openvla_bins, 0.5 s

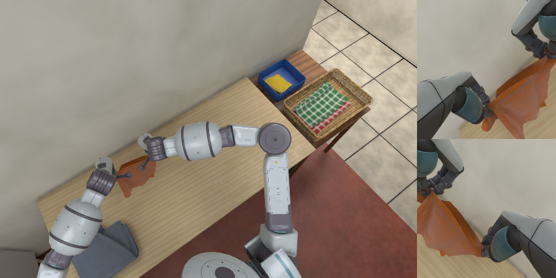R -266 55 1258, 12 36 93, -68 -65 34, 0, tips 21 49 154, 31 64 155, 6 58 153. L -447 166 1207, -8 48 87, 45 80 -40, 0, tips 22 -50 153, 30 -66 155, 5 -60 154. Base. Camera 1500, -4 -43 -90

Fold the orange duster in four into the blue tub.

128 128 128 128 128 128 1 128 128 128 128 128 128 128 128 128 128 128 129 128 128 128 1 128 128 128 128 128 128 128 128 128 128 128 128
